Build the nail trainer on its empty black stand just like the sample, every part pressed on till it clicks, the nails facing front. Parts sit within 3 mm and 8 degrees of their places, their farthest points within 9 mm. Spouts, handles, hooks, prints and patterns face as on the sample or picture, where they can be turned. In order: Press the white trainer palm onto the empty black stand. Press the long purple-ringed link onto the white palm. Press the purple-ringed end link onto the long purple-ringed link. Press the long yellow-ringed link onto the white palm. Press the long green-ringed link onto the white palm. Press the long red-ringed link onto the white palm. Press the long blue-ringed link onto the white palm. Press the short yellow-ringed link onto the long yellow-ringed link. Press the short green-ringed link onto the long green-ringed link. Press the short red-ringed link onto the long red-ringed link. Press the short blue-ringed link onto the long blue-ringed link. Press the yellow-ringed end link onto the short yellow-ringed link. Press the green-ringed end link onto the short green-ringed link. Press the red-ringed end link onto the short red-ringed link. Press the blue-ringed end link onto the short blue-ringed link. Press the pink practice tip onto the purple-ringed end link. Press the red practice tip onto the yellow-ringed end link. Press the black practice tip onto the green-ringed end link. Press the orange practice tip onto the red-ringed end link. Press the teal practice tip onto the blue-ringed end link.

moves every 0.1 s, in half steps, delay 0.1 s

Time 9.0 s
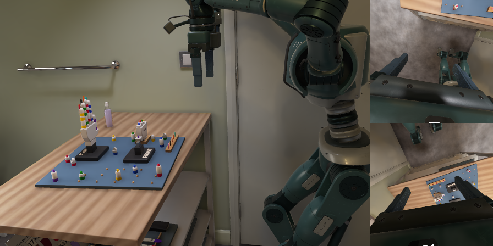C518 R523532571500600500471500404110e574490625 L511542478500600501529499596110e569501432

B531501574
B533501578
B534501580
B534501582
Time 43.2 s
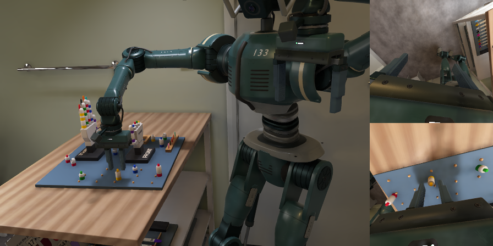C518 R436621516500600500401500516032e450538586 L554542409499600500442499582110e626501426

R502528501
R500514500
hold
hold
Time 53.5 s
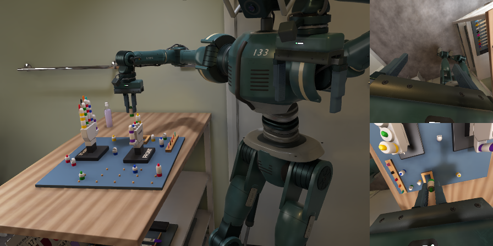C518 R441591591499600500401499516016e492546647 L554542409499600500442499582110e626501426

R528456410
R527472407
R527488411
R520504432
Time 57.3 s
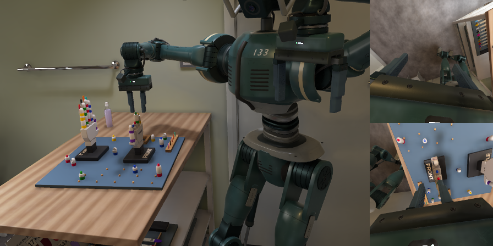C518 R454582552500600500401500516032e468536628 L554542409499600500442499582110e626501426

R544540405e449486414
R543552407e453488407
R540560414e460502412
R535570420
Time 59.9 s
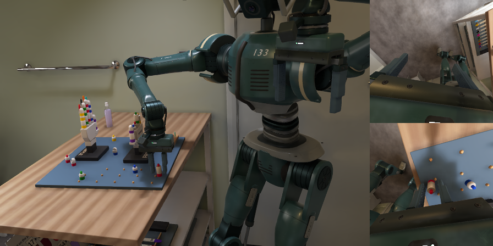C518 R471626518500600500401500517027e451547587 L554542409499600500442499582110e626501426

hold
R500498500
R500486500
R500468503
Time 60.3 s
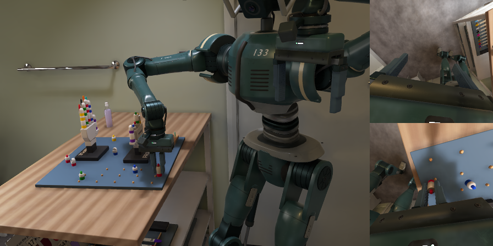C518 R471626518500600500401500517016e451547587 L554542409499600500442499582110e626501426

R499444517
R498426534
R495422552
R489424565
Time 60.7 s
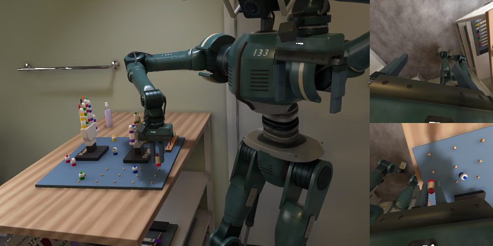C518 R471615522500600500401500517016e451543593 L554542409499600501442499582110e626501426

R484428572
R479432572
R470436570
R461440569
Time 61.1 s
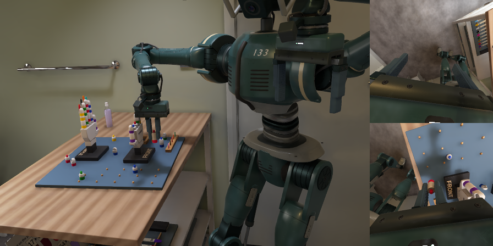C518 R467600536500600499402500517016e457537611 L554542409499600501442499582110e626501426

R451442568
R445446563
R442456554
R444466545
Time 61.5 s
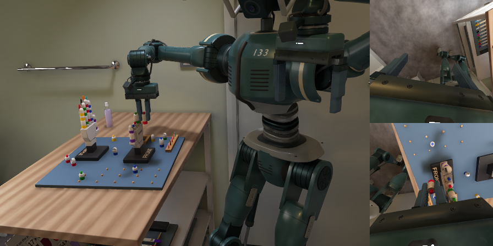C518 R458587551500600500401500517016e466537626 L554542409499600501442499582110e626501426

R459484529
R478498515
hold
hold
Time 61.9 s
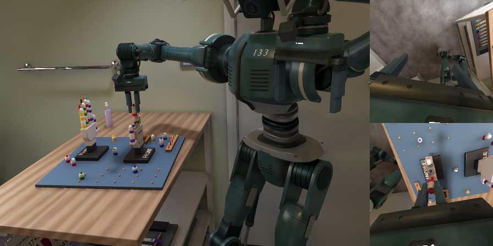C518 R449583557500600500401500517016e470537629 L554542409499600500442499582110e626501426

hold
R498512499
R498524499
R498528499
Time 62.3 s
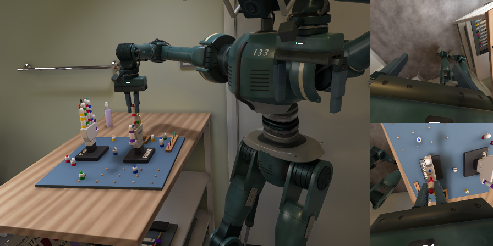C518 R449584557500600500401500517016e470537630 L554542409499600500442499582110e626501426

R500526500
R500524500
R500522500e503496500
R500520500
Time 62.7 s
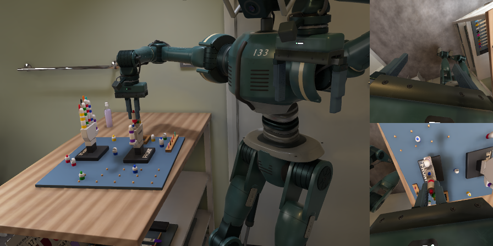C518 R448589557500600500401500517016e470538630 L554542409499600500442499582110e626501426

R498518499
R500518500
hold
R500512500
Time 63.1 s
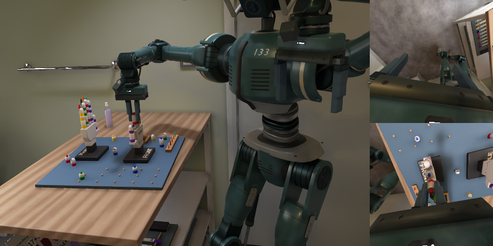C518 R449591557499600500402499517016e470538630 L554542409499600500442499582110e626500426

R500504500
R500502500
hold
hold
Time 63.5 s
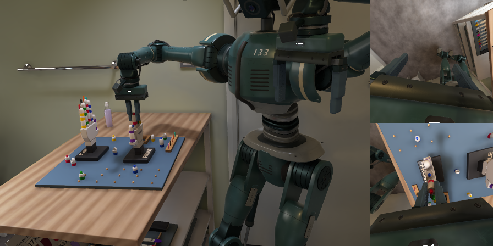C518 R449591557500600500401500517016e470538630 L554542409499600500442499582110e626501426

R500502500500500500516
hold
hold
hold
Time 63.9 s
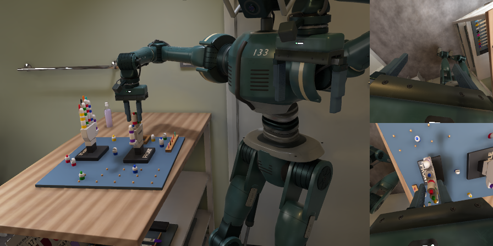C518 R448591557500600500401500517032e470538630 L554542409499600500442499582110e626501426

R500498500
R500484500
R500468500
R499456504
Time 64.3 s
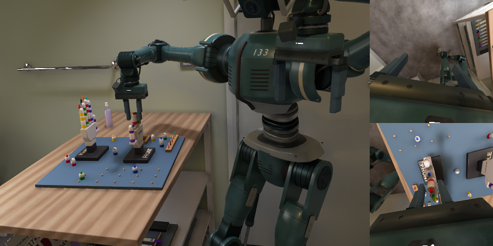C518 R449589557500600500401500517032e470538630 L554542409499600500442499582110e626501426

R500454513
R508464542
R515480571
R531506583
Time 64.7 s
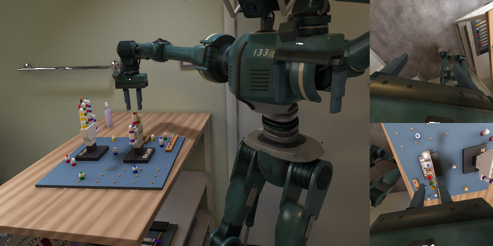C518 R449581563500600500401500517032e472537632 L554542409499600501442499582110e626501426

R545528582
R555552566
R558568549e579530542
R555582533e568524530
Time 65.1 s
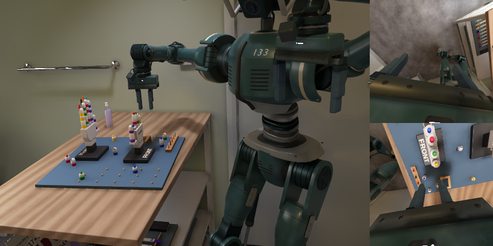C518 R459588579500600500401500517032e489543645 L554542409499600501442499582110e626501426

R545590520e552514521
R533594513
R521590506500498500500
R510570503
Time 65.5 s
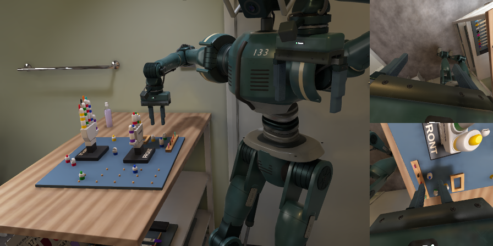C518 R468607583500600500401500517032e501546650 L554542409499600500442499582110e626501426

R504544501
R502520501
R500506500
hold
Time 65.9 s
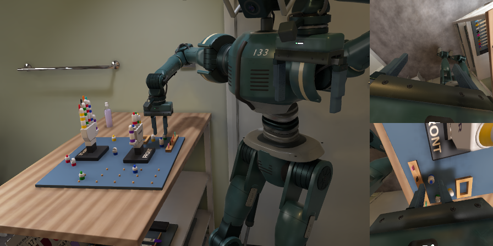C518 R469615583500600500401500516032e500545650 L554542409499600500442499582110e626501426

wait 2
R500508500
R502520501
R502534501
R500540500
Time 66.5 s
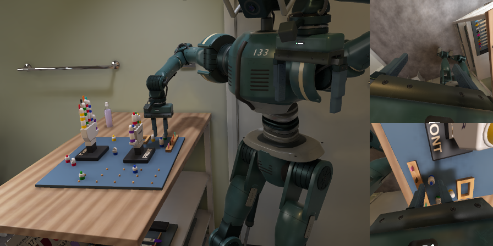C518 R469618583500600500401500516032e500545650 L554542409499600500442499582110e626501426

R500534500
R500526500
R500514500500502500500
hold
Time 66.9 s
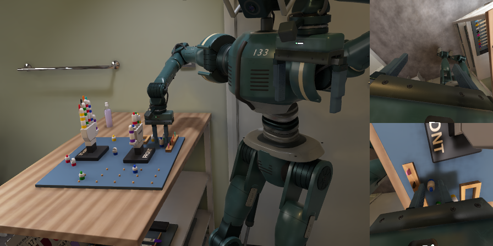C518 R469625583500600500401500517032e497544649 L554542409499600500442499582110e626501426

hold
R500498500500500500468
hold
hold
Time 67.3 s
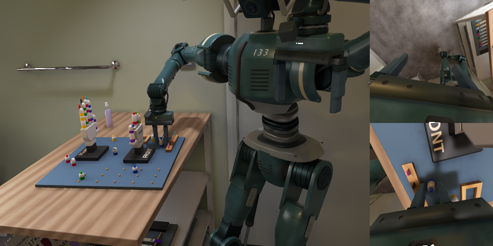C518 R469625584500600500402500517024e496544649 L554542409499600500442499582110e626501426

hold
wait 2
R500498500
R500484500e510508503
R498464499
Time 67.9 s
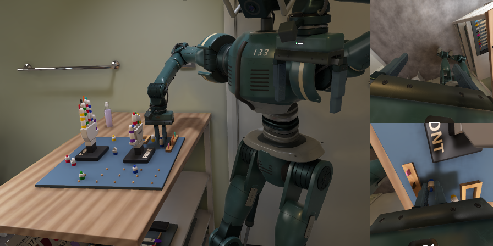C518 R469625584500600500402500517016e496544649 L554542409499600500442499582110e626501426

R498434496
R495410491
R490396484
R483394476e471506488
